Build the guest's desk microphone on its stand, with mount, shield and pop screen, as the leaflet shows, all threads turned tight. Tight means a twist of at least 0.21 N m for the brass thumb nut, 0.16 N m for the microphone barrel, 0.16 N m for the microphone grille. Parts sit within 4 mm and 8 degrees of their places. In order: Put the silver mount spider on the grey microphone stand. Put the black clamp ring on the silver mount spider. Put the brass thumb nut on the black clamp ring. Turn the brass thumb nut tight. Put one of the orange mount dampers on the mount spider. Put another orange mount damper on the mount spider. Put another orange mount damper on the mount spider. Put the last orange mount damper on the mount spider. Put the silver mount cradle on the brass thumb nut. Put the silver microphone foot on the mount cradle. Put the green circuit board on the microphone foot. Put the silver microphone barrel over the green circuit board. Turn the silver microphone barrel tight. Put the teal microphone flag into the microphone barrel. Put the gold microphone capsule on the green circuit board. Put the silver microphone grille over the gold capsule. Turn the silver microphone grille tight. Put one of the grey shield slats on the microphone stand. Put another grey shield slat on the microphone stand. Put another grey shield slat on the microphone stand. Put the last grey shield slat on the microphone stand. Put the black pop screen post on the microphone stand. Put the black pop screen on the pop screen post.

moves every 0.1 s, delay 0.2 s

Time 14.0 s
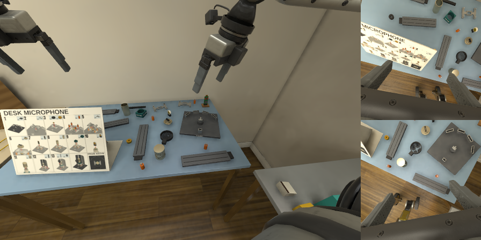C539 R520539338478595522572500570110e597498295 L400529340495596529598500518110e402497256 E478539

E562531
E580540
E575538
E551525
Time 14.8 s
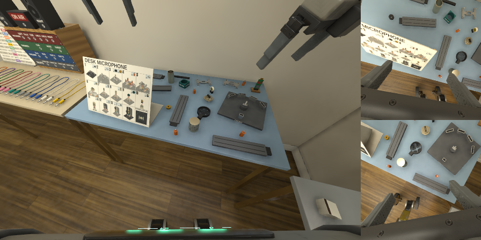C550 R560535324488595529592500538110e615493256 L449525371506596529598500480110e419493292 E500550

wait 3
B506500497
B517500491
B530500484
B541499478
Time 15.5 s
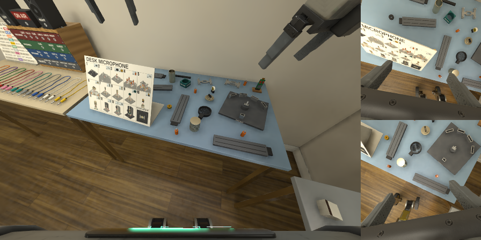C550 R561535324488595529593500538110e615493256 L449525372506596529598500479110e419493293 E500550

R501501502 L501502503 B550499473
B557498469
B562498467
L501501501 B564498466
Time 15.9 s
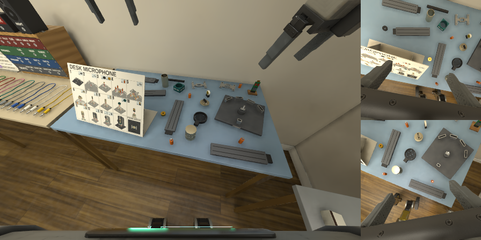C550 R561535324488595529593500538110e615493255 L450525372506596529598500479110e420493292 E500550

B564498465
B561498466
B556498470
B549499474
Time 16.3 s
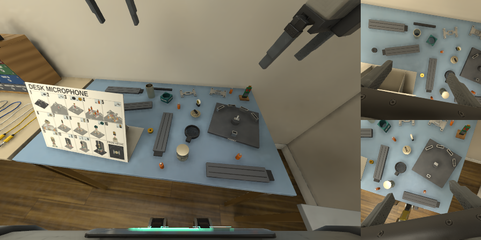C550 R561535324488595529593500538110e615493255 L450525372506596528598500479110e420493292 E500550

B539499478
B528499484
L499498497 B517500491
hold
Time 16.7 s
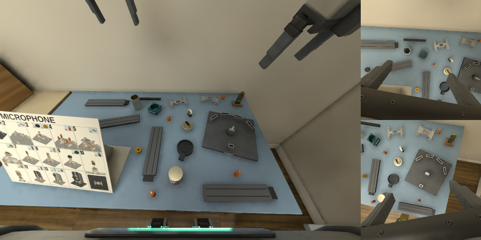C550 R561535324488595528593500538110e615493255 L450525372506596528598500479110e420493292 E500550

hold
hold
R500500500
hold
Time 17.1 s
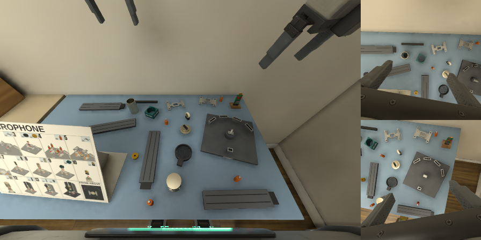C550 R561535324488595529593500538110e615493255 L449525371506596528598500479110e420493292 E500550

hold
L500500500
hold
hold
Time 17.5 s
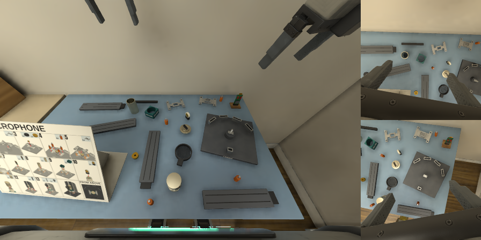C550 R561535324488595529593500538110e615493255 L449525371506596529598500479110e419493292 E500550

hold
R500501500
R500504500e500504500 L500504500e500504500
R500510500e500510500 L500510500e500510500
R500516500e500516500 L500516500e500516500
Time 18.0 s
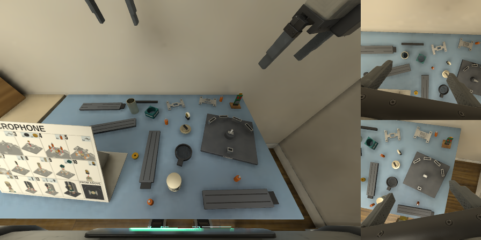C550 R561535324488595529593500538110e615493255 L450525372506596529598500479110e419493292 E500550

R500521500e500520500 L500521500e499520500
R500525500e501523500 L500525500e497523500
R500524500e501522500 L500525500e498522500
R500521500e500521500 L500522500e499520500
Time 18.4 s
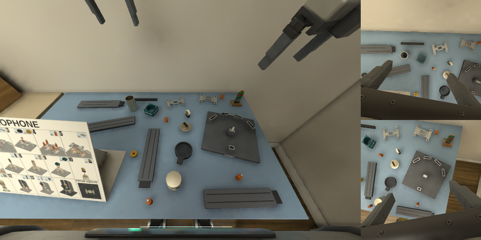C550 R561536324488595529593500538110e615494255 L450526372506596529598500479110e419493292 E500550

R500520500e500520500 L500519500e500520500
R500520500e500520500 L500519500e500520500
R500519500e500520500 L500519500e500520500
R500519500e500520500 L500520500e500520500
